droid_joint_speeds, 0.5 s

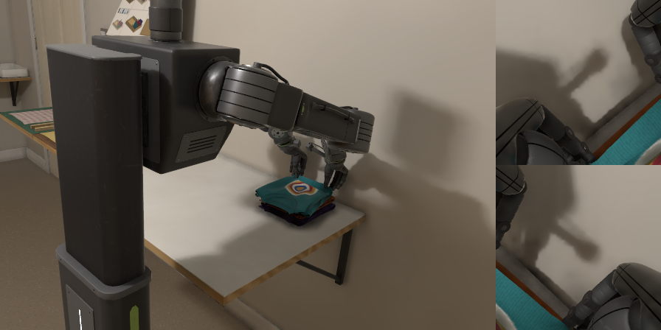R joints 72 17 -99 55 63 -38 51, 666 -71 858, -8 14 -99, 99 11 -6, 0, tips 13 32 105, 19 44 106, 3 44 107, -11 39 103, -24 40 92. L joints 79 11 -116 53 74 -32 57, 666 46 857, -8 -14 -99, -99 11 7, 0, tips 11 -36 104, 18 -44 106, 3 -42 106, -11 -39 102, -24 -40 91. Torso joints 783. Base. Camera -468 -682 1385, 71 61 -35, 67 -74 7

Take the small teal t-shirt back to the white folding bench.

[0.21, 0.24, 0.04, 0.56, -0.12, -0.28, 0.27, 1.00, 0.000, 0.000, 0.000, 0.000, 0.000, 0.000, 0.000, 0.000, 0.000, 0.000, 0.000, 0.000, 0.000, 0.000, 0.000, 0.30, 0.23, 0.00, 0.57, -0.16, -0.20, 0.32, 1.00, 0.000, 0.000, 0.000, 0.000, 0.000, 0.000, 0.000, 0.000, 0.000, 0.000, 0.000, 0.000, 0.000, 0.000, 0.000, -0.001, 0.000, 0.000, 0.000]
